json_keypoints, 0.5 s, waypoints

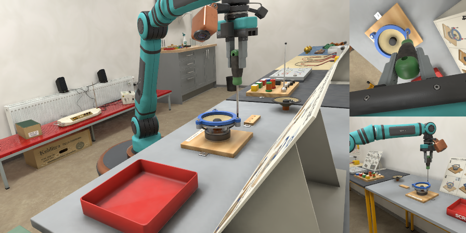R 850 -77 257, 1 0 -100, 100 -3 1, 32. Camera 1368 -647 346, -80 53 -30, 57 82 -8
{"arm": {"points": [849.5, -77.2, 376.9, 824.4, -75.9, 256.8, 876.0, -77.5, 257.1]}}

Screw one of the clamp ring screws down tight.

{"arm": {"points": [851.2, -75.7, 383.8, 830.1, -72.3, 263.8, 871.8, -80.2, 263.7]}}
